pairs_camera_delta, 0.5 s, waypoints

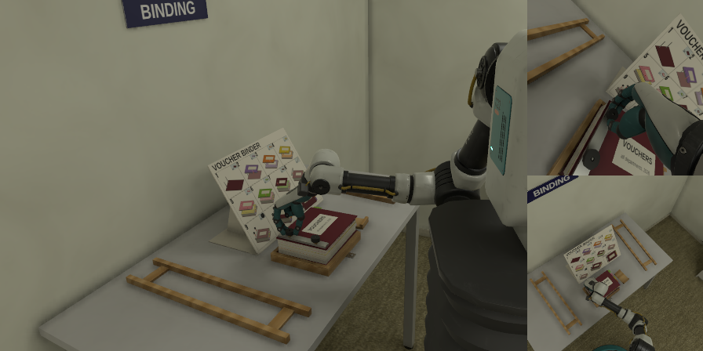R 75 153 1259, 9 93 36, -88 -9 47, 17, tips 14 32 123, 23 65 125, 6 63 124, -10 41 57, -22 41 52. Base. Camera 696, -9 -93 -36

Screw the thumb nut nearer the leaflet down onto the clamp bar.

position x=-2 y=-1 z=-2 rotation rx=+5.6 ry=+59.0 rz=+22.9 grip=-16 thumb thumb_x=+4 thumb_y=+16 thumb_z=-5 index index_x=-2 index_y=-11 index_z=-4 middle middle_x=+0 middle_y=-8 middle_z=-3 ring ring_x=-1 ring_y=+2 ring_z=-2 little little_x=+0 little_y=+0 little_z=-1 | base forward=+0 left=+0 turn_left=+0.0
